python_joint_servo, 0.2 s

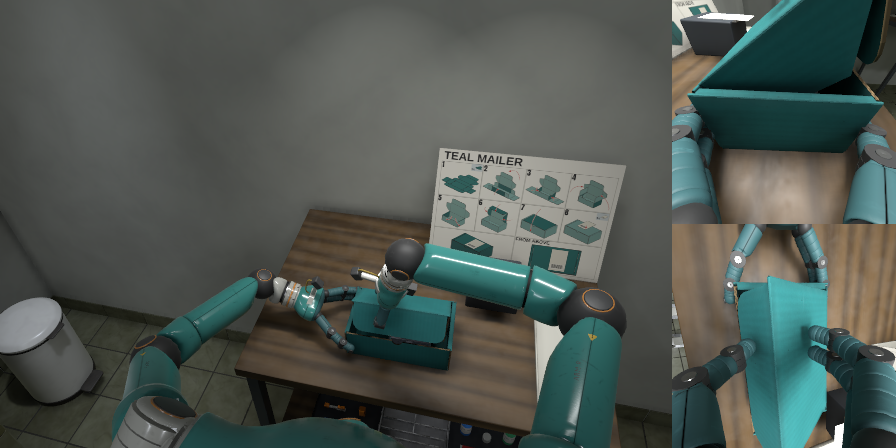R joints 102 41 -73 101 75 -73 82, 518 32 938, 30 24 -92, 95 0 31, 52, tips 0 -37 145, 12 32 146, -12 32 146. L joints 55 46 -40 70 130 -63 1, 544 96 837, 2 -94 -34, -100 -2 -1, 126, tips 0 78 144, 12 -78 144, -12 -75 146. Torso joints 443. Base. Camera -189 -107 1791, 72 23 -65, 26 -96 -6
right.servo_j([1.781, 0.718, -1.278, 1.763, 1.308, -1.270, 1.428])
right.gripper.move(0.052)
right.move_thumb(0.000, -0.037, 0.145)
right.move_index(0.012, 0.032, 0.146)
right.move_middle(-0.012, 0.032, 0.146)
left.servo_j([0.966, 0.810, -0.689, 1.228, 2.274, -1.096, 0.018])
left.gripper.move(0.126)
left.move_thumb(0.000, 0.078, 0.144)
left.move_index(0.012, -0.078, 0.144)
left.move_middle(-0.012, -0.075, 0.146)
torso.move(0.443)
base.move(0.000, 0.000, 0.000)

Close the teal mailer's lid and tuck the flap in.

right.servo_j([1.774, 0.720, -1.284, 1.762, 1.275, -1.250, 1.420])
right.gripper.move(0.049)
right.move_thumb(0.000, -0.034, 0.144)
left.servo_j([0.967, 0.810, -0.690, 1.228, 2.274, -1.098, 0.018])
left.gripper.move(0.122)
left.move_thumb(0.000, 0.068, 0.147)
left.move_index(0.012, -0.073, 0.147)
left.move_middle(-0.012, -0.061, 0.151)
